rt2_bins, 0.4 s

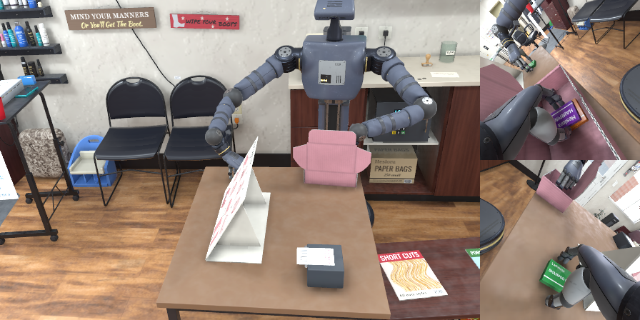R 590 -336 817, 0 0 -100, 14 99 0, 77, tips 14 1 124, 24 93 126, 7 93 125, -10 40 66, -21 39 60. L 484 41 833, 0 0 -100, -2 100 0, 44, tips 15 -17 124, 24 -75 125, 6 -76 125, -10 -43 56, -22 -41 51. Base. Camera 2126 163 1828, -83 -27 -49, -27 96 -6

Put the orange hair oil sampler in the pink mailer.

0 128 128 126 128 128 128 50 128 128 128 128 128 128 128 128 128 128 128 128 128 128 128 128 128 128 128 128 128 49 128 144 128 128 112 128 128 112 128 128 128 131 127 128 130 128 128 128
